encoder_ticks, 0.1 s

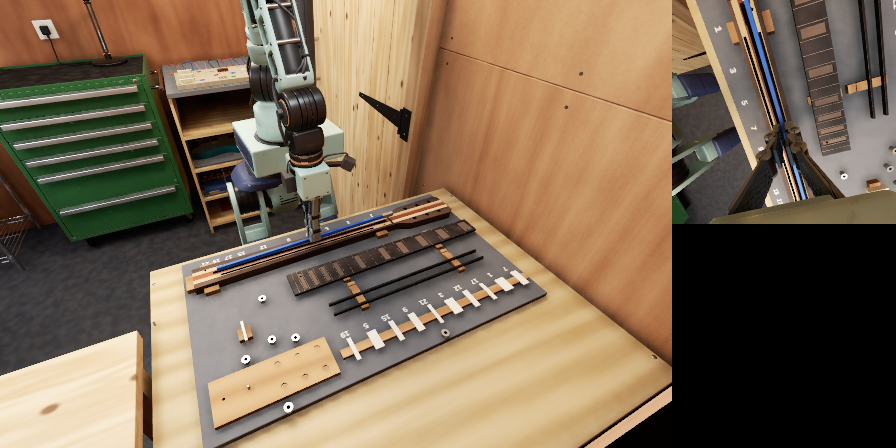R joints 32 18 23 136 -12 28 -85, 355 -51 73, 1 2 -100, 100 -6 1, 5. Torso joints 397. Base. Camera 879 -261 561, -69 35 -64, 46 89 -1
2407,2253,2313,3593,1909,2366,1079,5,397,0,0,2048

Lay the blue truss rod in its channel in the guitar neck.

2413,2257,2303,3606,1899,2352,1074,0,397,0,0,2048
